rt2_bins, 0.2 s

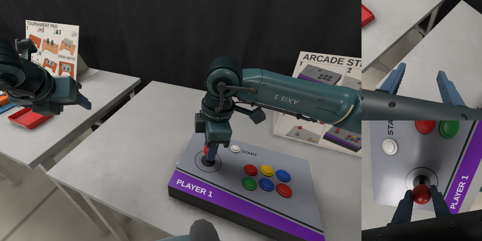R 409 -34 107, 0 1 -100, -99 -13 0, 33. L 436 329 200, 59 15 -79, 24 -97 0, 60. Base. Camera 113 10 455, 76 9 -65, 11 -99 0

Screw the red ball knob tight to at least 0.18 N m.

0 128 128 128 128 128 127 145 128 128 128 128 128 128 116 128 128 128
